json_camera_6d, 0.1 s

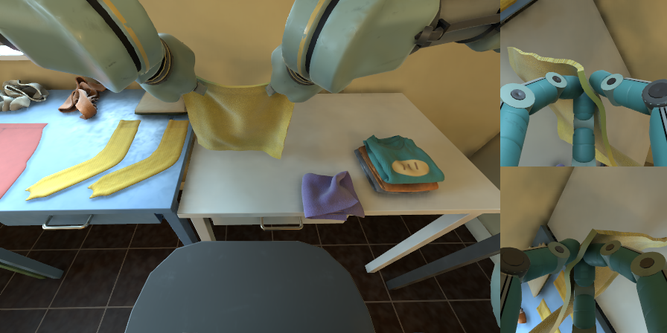R 76 -173 405, 0 -25 97, 0 97 25, 1, tips 0 -11 145, 5 6 144, -6 5 144. L -126 -173 405, 1 -24 97, 0 -97 -24, 2, tips 0 14 145, 6 -4 143, -5 -3 142. Base. Head 0 49. Camera 1294, 0 -66 -76
{"right": {"position": [0.076, -0.173, 0.405], "rotation": [1.000, 0.001, -0.002, -0.001, 0.969, 0.247], "gripper": 0.001, "thumb": [0.000, -0.011, 0.145], "index": [0.005, 0.006, 0.144], "middle": [-0.006, 0.005, 0.144]}, "left": {"position": [-0.126, -0.173, 0.405], "rotation": [-1.000, -0.001, 0.009, -0.001, -0.970, -0.242], "gripper": 0.002, "thumb": [0.000, 0.014, 0.145], "index": [0.006, -0.004, 0.143], "middle": [-0.005, -0.003, 0.142]}, "base": [0.000, 0.000, 0.000], "head": [-0.001, 0.849]}

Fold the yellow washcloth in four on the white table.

{"right": {"position": [0.075, -0.173, 0.406], "rotation": [1.000, 0.002, -0.002, -0.002, 0.970, 0.245], "gripper": 0.000, "thumb": [0.000, -0.001, 0.140], "index": [-0.006, -0.004, 0.137], "middle": [0.005, -0.003, 0.136]}, "left": {"position": [-0.126, -0.173, 0.406], "rotation": [-1.000, 0.000, 0.009, -0.002, -0.970, -0.242], "gripper": 0.000, "thumb": [0.000, 0.003, 0.140], "index": [-0.003, 0.002, 0.137], "middle": [0.003, 0.002, 0.138]}, "base": [-0.055, 0.006, -0.003], "head": [-0.001, 0.848]}
